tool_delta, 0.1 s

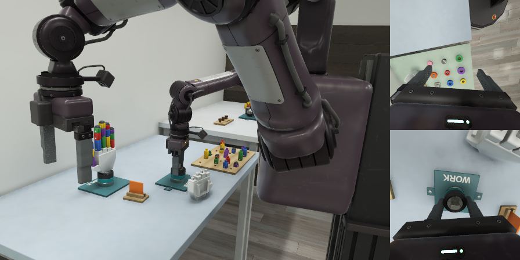R -43 413 1059, -1 100 0, -24 0 -97, 52. L -212 196 497, 0 100 0, 76 0 -65, 110. Base. Camera 466, 1 24 97, 100 -5 0

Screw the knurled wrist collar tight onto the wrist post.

R500500500500500500511 L500500500 B500500500
